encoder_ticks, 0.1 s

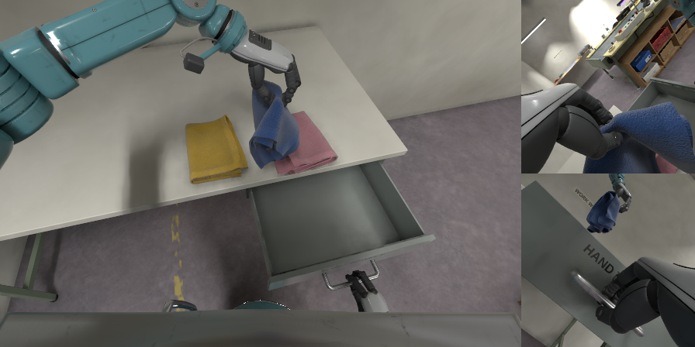R joints -5 41 -77 72 -110 -78 151, 235 -239 689, 75 18 -64, 62 15 77, 1, tips 15 40 122, 22 56 125, 4 56 123. L joints 87 19 -78 75 110 -59 -43, 518 -34 1045, 0 -18 -98, 1 98 -18, 5, tips 18 -38 123, 21 -59 124, 4 -58 124. Torso joints 333. Base. Head 0 57. Camera 129 0 1375, 54 0 -84, 0 -100 0
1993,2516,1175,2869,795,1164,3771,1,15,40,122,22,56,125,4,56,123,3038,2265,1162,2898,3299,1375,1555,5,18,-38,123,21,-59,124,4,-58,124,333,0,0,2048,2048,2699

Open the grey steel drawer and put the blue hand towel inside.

1992,2518,1175,2872,795,1164,3769,14,16,31,124,22,61,125,4,61,124,3039,2265,1162,2898,3299,1374,1555,0,19,-65,110,20,-40,116,5,-51,120,333,0,0,2048,2048,2699
